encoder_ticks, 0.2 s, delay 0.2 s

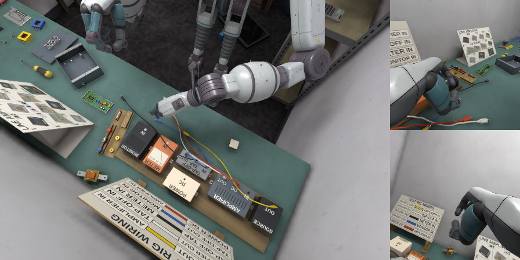R joints 44 20 -16 134 11 -77 37, 683 -99 1234, 61 30 -73, 78 -5 63, 5, tips 24 40 133, 26 77 135, 9 54 93. L joints 50 37 -47 106 59 -50 26, 660 -9 931, -11 -49 -86, -88 46 -15, 5, tips 24 -40 133, 27 -77 135, 8 -54 93. Torso joints 529. Base. Camera 932 239 1650, -31 -11 -94, -40 92 3
2548,2275,1864,3572,2177,1174,2466,5,24,40,133,26,77,135,9,54,93,2616,2465,1516,3256,2719,1482,2347,5,24,-40,133,27,-77,135,8,-54,93,529,0,0,2048

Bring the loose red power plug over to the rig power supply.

2548,2275,1864,3572,2178,1175,2466,5,25,40,133,26,77,135,9,54,92,2587,2471,1496,3178,2833,1490,2245,5,24,-39,134,26,-77,135,9,-54,93,529,0,0,2048
